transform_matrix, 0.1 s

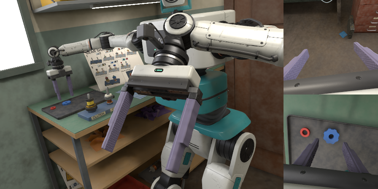R 323 -706 58, 0 0 -100, -99 -11 0, 66. L 511 319 210, 69 20 -69, 29 -96 0, 128. Base. Camera 687 615 429, -53 -78 -31, -79 59 -14
right matrix: 0.110 -0.994 -0.003 0.323 -0.994 -0.110 0.004 -0.706 -0.004 0.002 -1.000 0.058; gripper: 0.066
left matrix: 0.664 0.286 0.690 0.511 0.201 -0.958 0.204 0.319 0.720 0.004 -0.694 0.210; gripper: 0.128
base: 0.000 0.000 0.000

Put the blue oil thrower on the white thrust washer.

right matrix: 0.110 -0.994 -0.001 0.324 -0.994 -0.110 -0.005 -0.717 0.005 0.002 -1.000 0.046
left matrix: 0.664 0.287 0.690 0.511 0.202 -0.958 0.204 0.319 0.720 0.003 -0.694 0.210
